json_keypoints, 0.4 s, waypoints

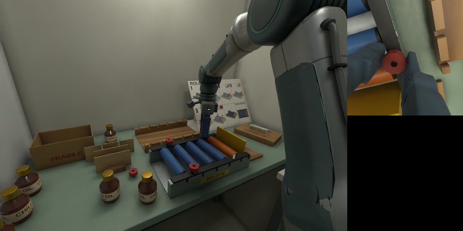R 539 -211 74, 0 0 -100, 83 -57 0, 29. Base. Camera 60 212 377, 82 -46 -34, -48 -88 3
{"arm": {"points": [539.1, -211.7, 193.5, 519.1, -197.3, 73.6, 559.2, -224.8, 73.5]}, "base": [0.0, 0.0, 0.000]}

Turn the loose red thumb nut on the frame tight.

{"arm": {"points": [527.6, -216.1, 193.8, 527.6, -197.1, 73.8, 528.8, -235.0, 73.8]}, "base": [-0.1, 0.1, 0.000]}
